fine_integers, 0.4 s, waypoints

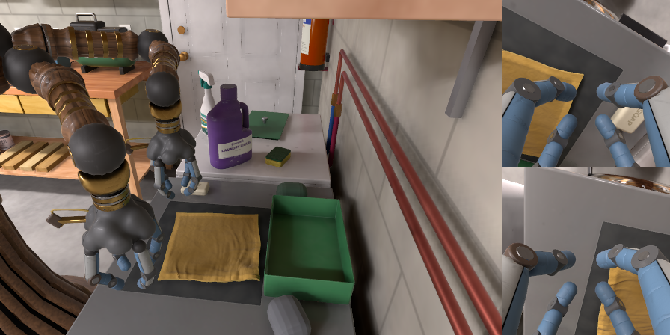R 664 -92 92, 0 0 -100, 44 90 0, 44, tips 0 -32 178, 31 0 179, 0 31 179, -31 0 179. L 620 205 91, 0 0 -100, -98 18 0, 43, tips 0 32 179, 31 0 179, 0 -31 179, -31 0 179. Base. Camera 1006 -459 610, -21 82 -52, 97 25 0
66359,-9193,9160,-7153,-30573,6,4358,0,-3206,17846,3114,3,17886,0,3111,17887,-3115,2,17887,62050,20476,9115,20110,-24104,37,4340,0,3206,17883,3091,3,17854,-1,-3094,17861,-3089,3,17856,0,0,0

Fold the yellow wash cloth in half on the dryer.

68670,-2620,7488,-8294,-30310,-60,4416,0,-3269,17896,3130,3,17940,0,3127,17941,-3130,2,17941,63894,17667,7701,16361,-26860,43,4402,0,3218,17845,3147,4,17874,-1,-3061,17840,-3144,3,17876,0,1,0
